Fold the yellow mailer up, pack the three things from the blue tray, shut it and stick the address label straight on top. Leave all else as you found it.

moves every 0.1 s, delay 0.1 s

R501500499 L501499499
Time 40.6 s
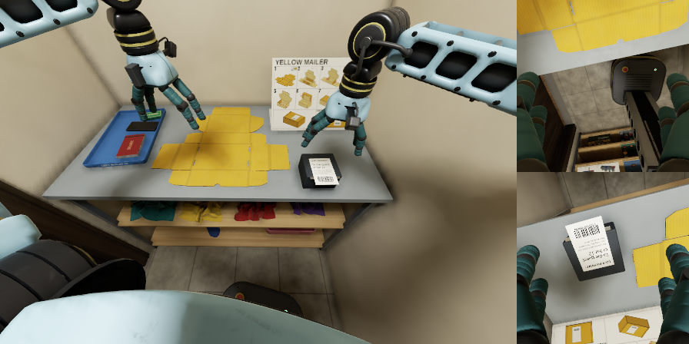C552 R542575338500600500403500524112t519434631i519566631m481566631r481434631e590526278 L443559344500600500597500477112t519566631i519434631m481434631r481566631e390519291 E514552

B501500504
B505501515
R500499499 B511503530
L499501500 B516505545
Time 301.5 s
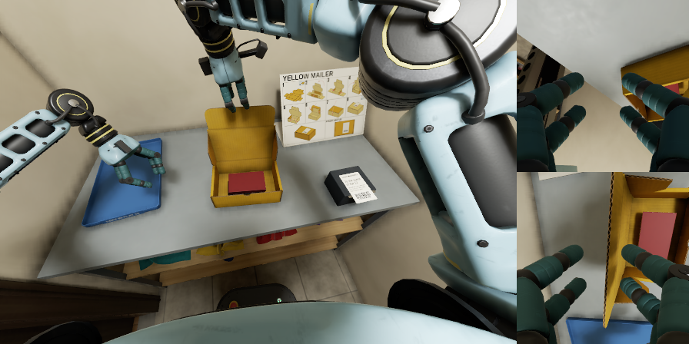C552 R481561364515595528515526405034t519475631i519525631m481525631r481475631e531513299 L418600328546587480541500591034t519525631i519475631m481475631r481526631e375559264 E494552

R503499498 L503499499
hold
hold
hold
R501508499500501500500t500505500i500495500m500495500r500505500
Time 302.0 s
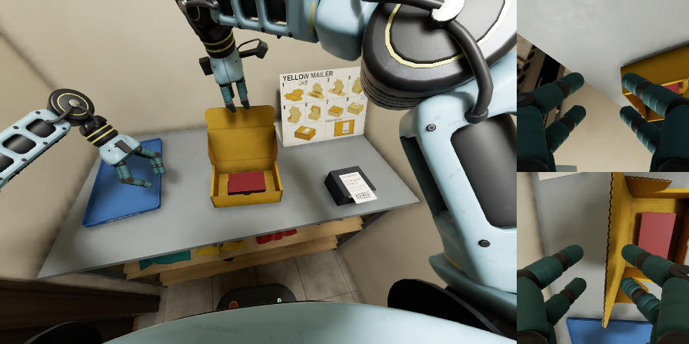C552 R482561364515595528515526405034t519475631i519525631m481525631r481475631e532512298 L418600328546587480541500591034t519525631i519475631m481475631r481526631e375559265 E494552

R501516500
R501522500t500505500i500495500m500495500r500505500
R502522500t500505500i500495500m500495500r500505500
R502517499t500505500i500495500m500495500r500505500
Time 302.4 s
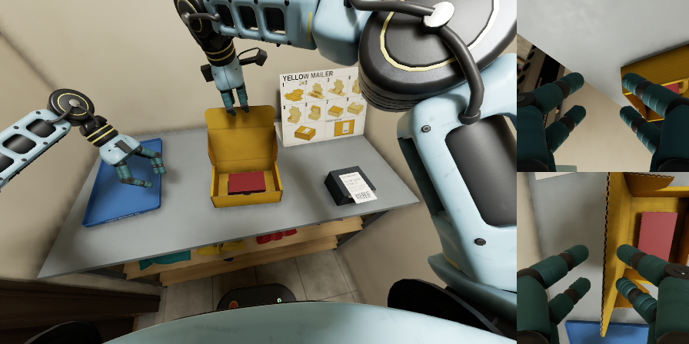C552 R481565365516595528514525404024t519480631i519520631m481520631r481480631e532513299 L418600328546587480541500591034t519525631i519475631m481475631r481526631e375559265 E494552

R502512498t500505500i500495500m500495500r500505500
Rt500505500i500495500m500495500r500505500
R502503497500501500500t500505500i500495500m500495500r500505500
Rt500505500i500495500m500495500r500505500
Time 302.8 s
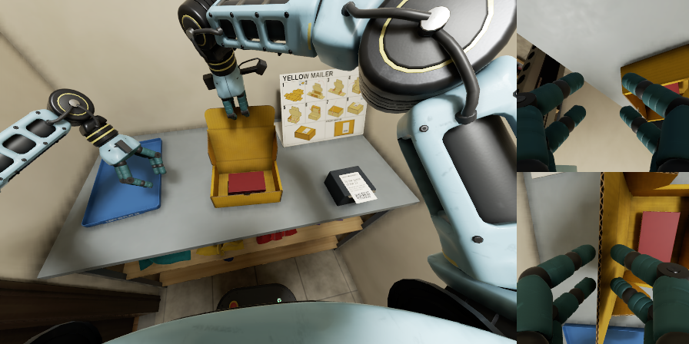C552 R482569364516595528514526404011t519487631i519514631m481514631r481486631e533514300 L418600328546587480541500591034t519525631i519475631m481475631r481526631e375559265 E494552

R502500496t500505500i500495500m500495500r500505500
R502501494503502500500t500505500i500495500m500495500r500505500
R502503490506502501500t500505500i500495500m500495500r500505500
R502505486512503502500t500501500i500499500m500499500
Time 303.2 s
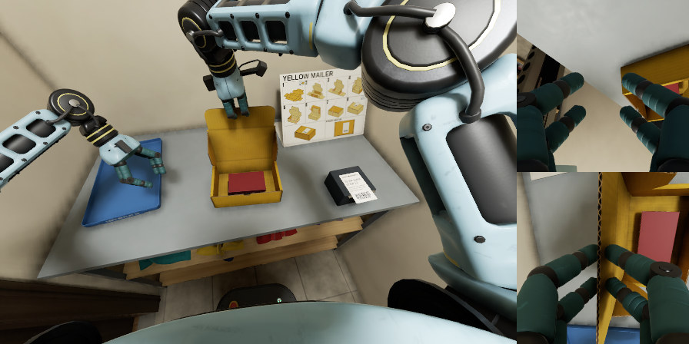C552 R482569363516594530512528405000t519492632i519508631m481509632r481492631e534513299 L418600328546587480541500591034t519525631i519475631m481475631r481526631e375559264 E494552

R503507483516503503500t500510495i500486493m500486493r500514493
R503510483521504504500t500520488i500473483m500473483r500527483
R503513486524503504500t500526483i500466475m500465474r500534474 L501499499
R503517490527503505500i500468476m500466475e501481482
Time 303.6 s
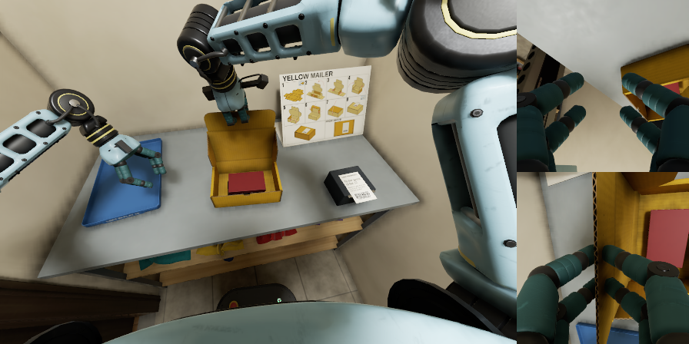C552 R482571360515588545509544411000t519492631i519505630m481507630r481494631e537507296 L418600328546587480541500591034t519525631i519475631m481475631r481526631e375559265 E494552

R502522495528503505500t500525484i500470478m500467476e497490489
R502527499529503506500i500469477m500467476e494500497
R502532504530502506500e489509505
R501534507531501506500e485518512
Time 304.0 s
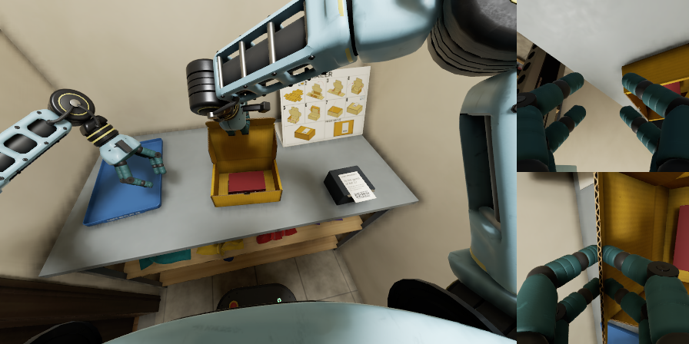C552 R482576359513568572503572431000t519493630i519506630m481507630r481494630e537502292 L418600329546587480541500591034t519525631i519475631m481475631r481526631e376559266 E494552

R501534507532501506500e482527518
R501533507532500507500t500522487i500466474m500466475r500532476e481536523
R501532508531499507500e482545527
R500531511530499506500e484552529
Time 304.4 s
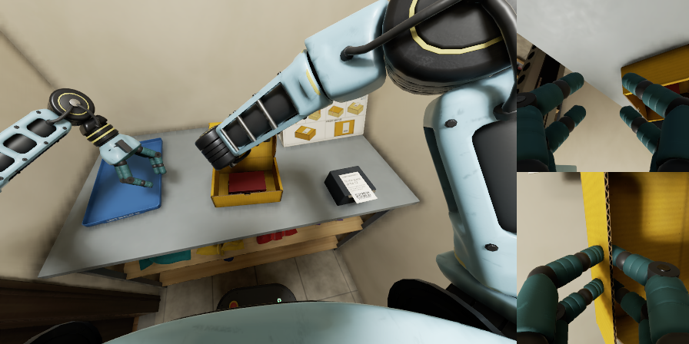C552 R483584362510545589498589455000t519495629i519507631m481507630r481495629e534507296 L418600328546587480541500591034t519525631i519475631m481475631r481526631e376559265 E494552

R500528510525499505500t500521488i500465473m500465473r500531478e490553528
R501513501510499502500e506533521
R502495489493500499500
R503481480479500496500
